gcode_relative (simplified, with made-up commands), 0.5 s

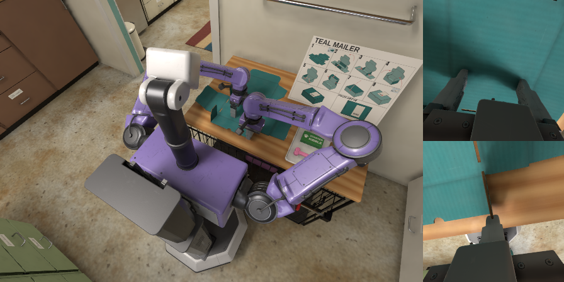R 358 -85 47, -1 0 -100, 0 -100 0, 0. L 504 43 15, 0 0 -100, -100 1 0, 85. Base. Camera -126 -226 798, 43 32 -85, 50 -86 -7

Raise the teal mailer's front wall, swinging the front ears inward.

T1 G91 G1 X17.2 Y0.1 Z18.4
T2 G91 G1 X0.0 Y0.0 Z0.0 A0.0 B0.0 C0.0 S85.8
